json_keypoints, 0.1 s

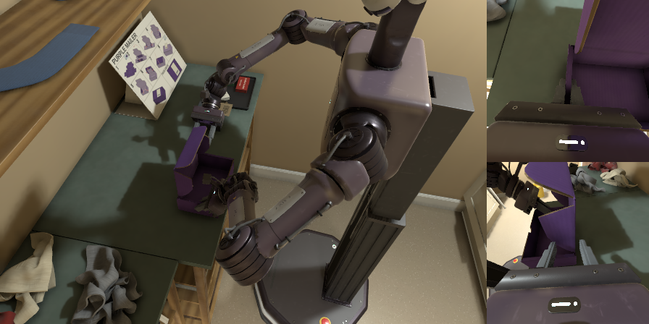R 538 -71 921, -2 87 -50, 100 3 0, 46. L 468 146 847, 67 3 -74, 5 -100 0, 9. Base. Camera 185 756 1823, 15 -64 -75, -96 -27 4
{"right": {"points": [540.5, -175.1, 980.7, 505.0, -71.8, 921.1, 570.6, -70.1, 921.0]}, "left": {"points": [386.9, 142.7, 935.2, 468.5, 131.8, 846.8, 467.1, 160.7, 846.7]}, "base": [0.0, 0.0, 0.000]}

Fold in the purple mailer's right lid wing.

{"right": {"points": [534.0, -204.5, 979.6, 498.2, -101.2, 920.3, 563.7, -99.5, 920.0]}, "left": {"points": [386.7, 143.2, 931.0, 467.5, 133.9, 841.9, 466.4, 159.3, 841.8]}, "base": [0.0, 0.1, 0.000]}
